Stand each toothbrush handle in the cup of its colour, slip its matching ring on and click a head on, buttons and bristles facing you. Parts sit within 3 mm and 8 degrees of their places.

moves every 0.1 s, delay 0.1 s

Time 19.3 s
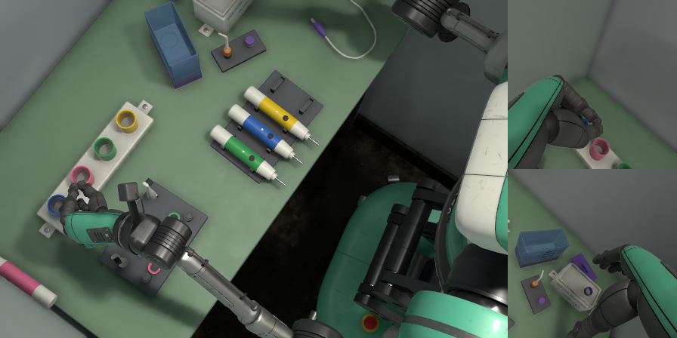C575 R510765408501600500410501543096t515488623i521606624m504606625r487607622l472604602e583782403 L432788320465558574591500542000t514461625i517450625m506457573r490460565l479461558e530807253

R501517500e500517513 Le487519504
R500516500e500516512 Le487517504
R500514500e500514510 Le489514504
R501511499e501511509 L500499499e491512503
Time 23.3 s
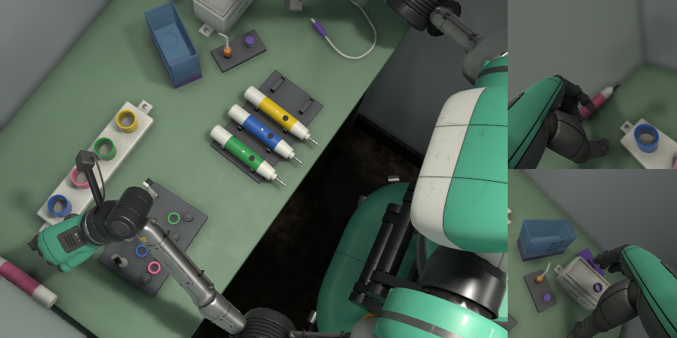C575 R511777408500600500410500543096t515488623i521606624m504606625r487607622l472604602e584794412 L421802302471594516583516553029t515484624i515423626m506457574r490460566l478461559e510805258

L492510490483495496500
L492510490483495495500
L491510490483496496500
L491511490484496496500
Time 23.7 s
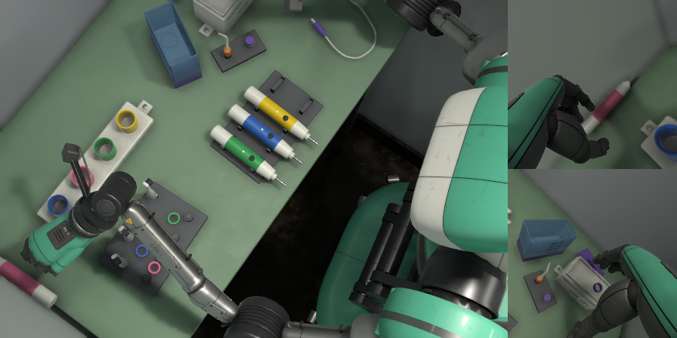C575 R511777408500600500410500543096t515488623i521606624m504606625r487607622l472604602e584794412 L417807296478597486580526554028t515483624i515424625m506457574r490460566l478461559e507798263

L492512490484495496500
L492512491484495496500
L492514491485496496500
L492515489487497497500
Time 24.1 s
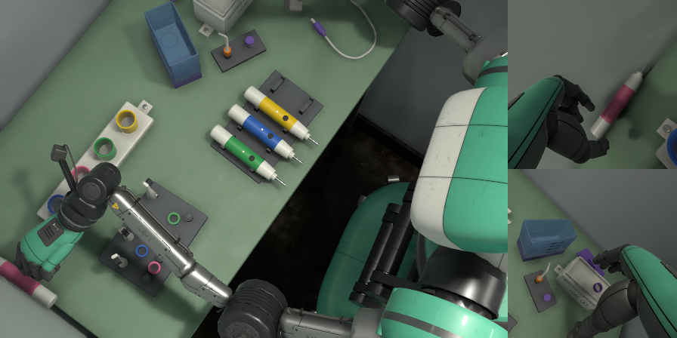C575 R511777408500600500410500543096t515488623i521606624m504606625r487607622l472604602e584794412 L414812291486593465579532553028t515483624i515424625m506457574r490460566l478461559e506793268

L494515491
L496512494498500500500
L498507496
hold
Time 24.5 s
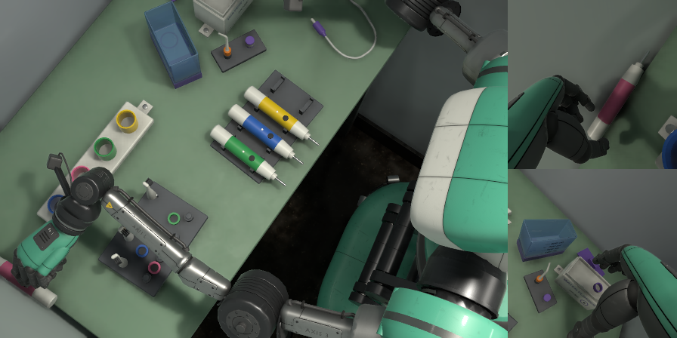C575 R511777408500600500410500543096t515488623i521606624m504606625r487607622l472604602e584794412 L411818288489589457578535551028t515483624i515424625m506457574r490460566l478461559e506791272

hold
hold
L499502498
L498504496
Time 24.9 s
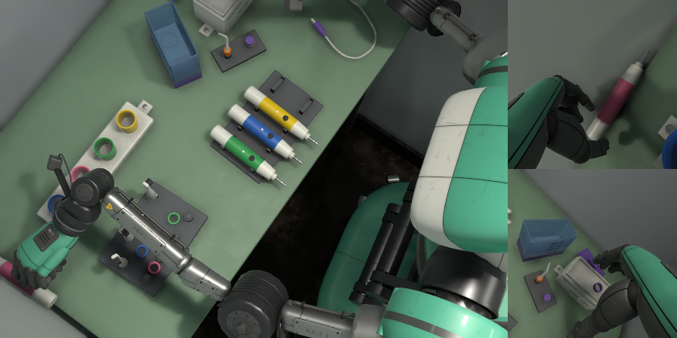C575 R511777408500600500410500543096t515488623i521606624m504606625r487607622l472604602e584794412 L411818288488589457578535551028t515483624i515424625m506457574r490460566l478461559e506791272

L498506495499499500500
L499507497
L500507499
L500506500
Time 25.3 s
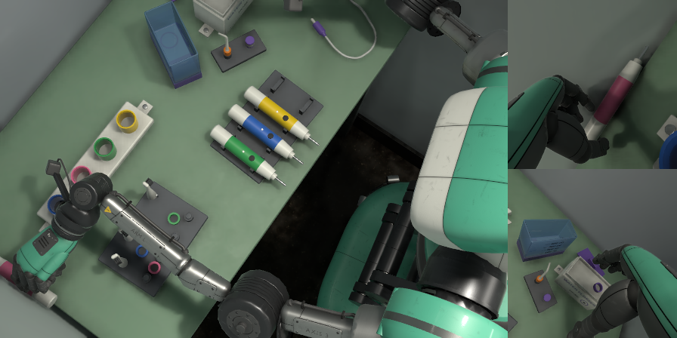C575 R511777408500600500410500543096t515488623i521606624m504606625r487607622l472604602e584794412 L410821286489589456578535552028t515483624i515424625m506457574r490460566l478461559e506792272

hold
L502501501
L504501504
L505501506i500501501
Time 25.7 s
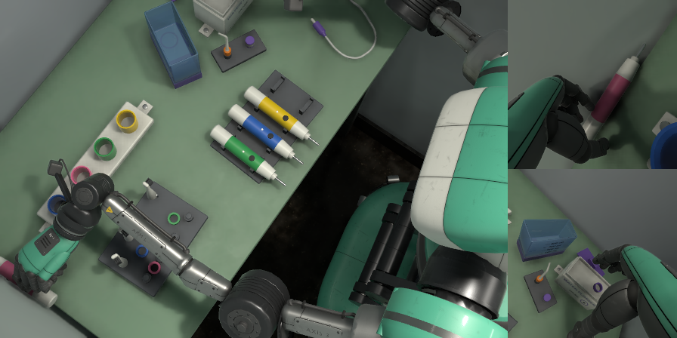C575 R511777408500600500410500543096t515488623i521606624m504606625r487607622l472604602e584794412 L411822286489589456578536552028t515483624i515423625m506457574r490460566l478461559e507792272

L506500508
L507501509
L507501510
L507501510i501504500
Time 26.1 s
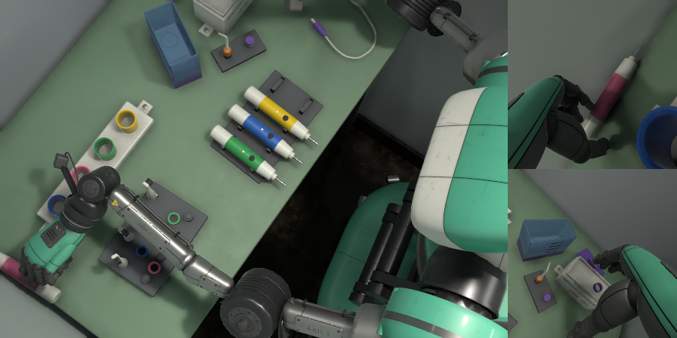C575 R511777408500600500410500543096t515488623i521606624m504606625r487607622l472604602e584794412 L413822290488589455578536552029t515483624i514421626m506457574r490460566l478461559e507793273

L505500508
L504499505501500500500i501505499
L502495503
L501493500i501504499
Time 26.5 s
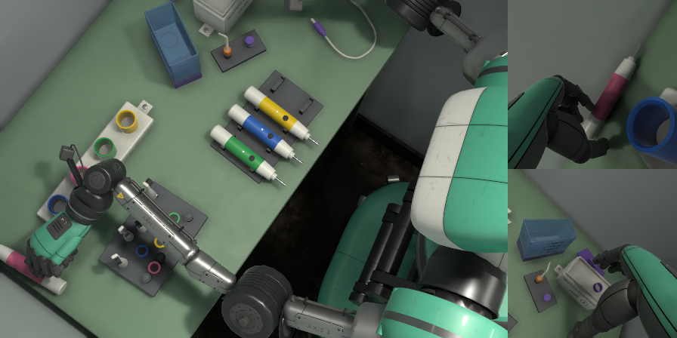C575 R511777408500600500410500543096t515488623i521606624m504606625r487607622l472604602e584794412 L415821293488589456578536552028t515483624i515424626m506457574r490460566l478461559e508794274

L500494500i500501500
Li500498500
hold
hold
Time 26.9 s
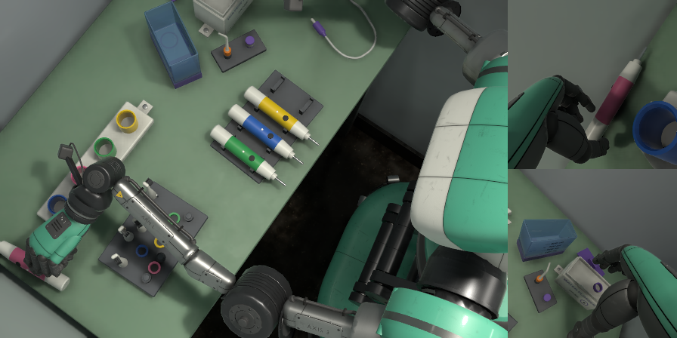C575 R511777408500600500410500543096t515488623i521606624m504606625r487607622l472604602e584794412 L415820293489589456578536552027t515483624i515425625m506457574r490460566l478461559e507793274

hold
hold
L497500500504498505500t500499500
L494500500507495509500t500494500i500504500m500500499r500500499
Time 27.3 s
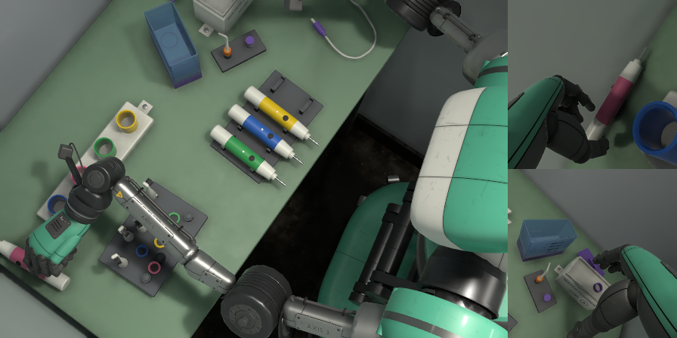C575 R511777408500600500410500543096t515488623i521606624m504606625r487607622l472604602e584794412 L415820293486590458576537554027t515483624i515424625m506457574r490460566l478461559e508794274

L493500500508494511500t500498500i500501500m499500500r499500500
L492500501509494511500t500497500i500502500
L492501501509494511500t500492499i500507499m500500499r500500498l501500499
L493501501509494512500t500498500i500501500m501500500r501500500l501500500
